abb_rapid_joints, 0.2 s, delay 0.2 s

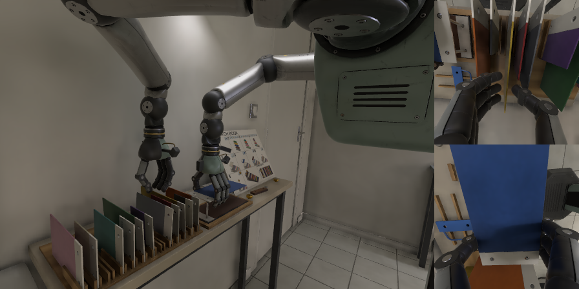R joints 97 9 -121 97 -60 2 -4, 488 -32 888, 3 -1 -100, -100 -1 -3, 82, tips 0 -53 144, 23 47 146, 0 47 146, -23 47 146. L joints 98 23 -114 89 -69 8 66, 564 129 942, 0 -1 -100, -1 100 -1, 17, tips 0 18 145, 23 -16 147, 0 -17 147, -23 -16 147. Torso joints 799. Base. Camera 28 496 1166, 63 -77 -14, -77 -64 5
T_ROB_R: MoveAbsJ [97.4,9.3,-121.5,96.9,-59.8,1.9,-4.2], vmax, fine, tool0;
T_ROB_R: g_MoveTo 82.3;
T_ROB_R: Set_thumb [0.0,-53.3,144.4];
T_ROB_R: Set_index [23.0,46.7,145.9];
T_ROB_R: Set_middle [0.0,46.7,146.0];
T_ROB_R: Set_ring [-23.0,46.9,146.3];
T_ROB_L: MoveAbsJ [98.0,23.3,-113.7,88.8,-69.2,7.7,66.3], vmax, fine, tool0;
T_ROB_L: g_MoveTo 16.9;
T_ROB_L: Set_thumb [0.0,17.8,144.8];
T_ROB_L: Set_index [23.0,-16.5,146.9];
T_ROB_L: Set_middle [0.0,-16.8,146.5];
T_ROB_L: Set_ring [-23.0,-16.1,146.8];
Set_torso [798.8];
Set_base [0.0,0.0,0.0];

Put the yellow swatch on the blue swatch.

T_ROB_R: MoveAbsJ [97.0,9.2,-121.6,96.5,-59.6,1.7,-4.3], vmax, fine, tool0;
T_ROB_R: g_MoveTo 67.3;
T_ROB_R: Set_thumb [0.0,-26.3,142.6];
T_ROB_R: Set_index [23.0,32.9,146.0];
T_ROB_R: Set_middle [0.0,32.1,146.0];
T_ROB_R: Set_ring [-23.0,32.6,146.4];
T_ROB_L: g_MoveTo 16.8;
T_ROB_L: Set_thumb [0.0,17.6,144.8];
T_ROB_L: Set_index [23.0,-16.6,146.8];
T_ROB_L: Set_middle [0.0,-16.9,146.5];
T_ROB_L: Set_ring [-23.0,-15.4,146.7];
